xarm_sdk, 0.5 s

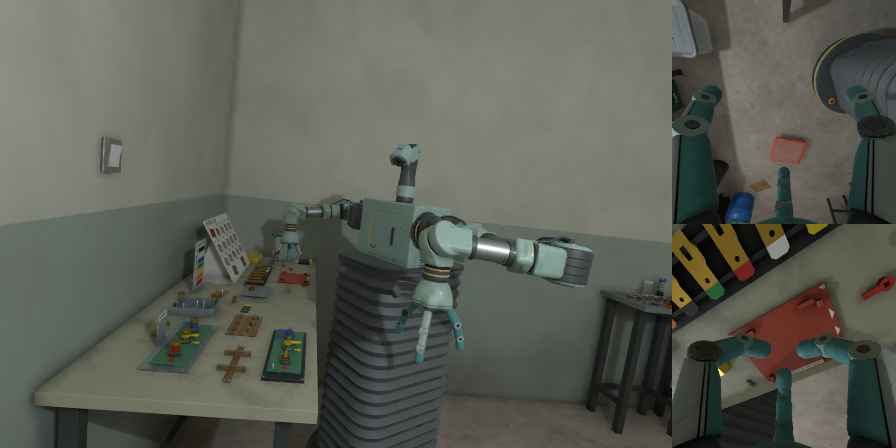R 134 -634 86, -1 0 -100, -100 -3 1, 32, tips 0 -24 133, 21 12 133, -21 12 133. L 301 421 150, 0 0 -100, 7 -100 0, 142, tips 0 82 147, 71 -41 147, -71 -41 147. Base. Camera 954 973 488, -55 -83 -11, -83 54 11
right.set_servo_cartesian([133.6, -633.9, 86.3, 179.5, 0.0, -88.3])
right.set_gripper_position(193)
right.move_thumb(0.0, -24.1, 132.8)
right.move_index(20.9, 11.8, 132.7)
right.move_middle(-21.0, 12.3, 132.8)
left.set_servo_cartesian([301.0, 421.4, 150.5, 179.8, -0.1, 4.2])
left.set_gripper_position(850)
left.move_thumb(0.0, 82.0, 146.6)
left.move_index(71.1, -41.1, 146.5)
left.move_middle(-71.1, -41.0, 146.5)
base.move(0.0, 0.0, 0.0)

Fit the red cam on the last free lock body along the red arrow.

right.set_servo_cartesian([51.7, -758.5, 80.5, 179.5, 0.3, -85.0])
right.set_gripper_position(191)
right.move_thumb(0.0, -24.0, 132.8)
right.move_index(20.9, 11.8, 132.3)
right.move_middle(-20.9, 12.3, 132.9)
left.set_servo_cartesian([301.5, 421.2, 150.8, 179.8, -0.1, 4.2])
base.move(0.0, -0.1, 0.0)
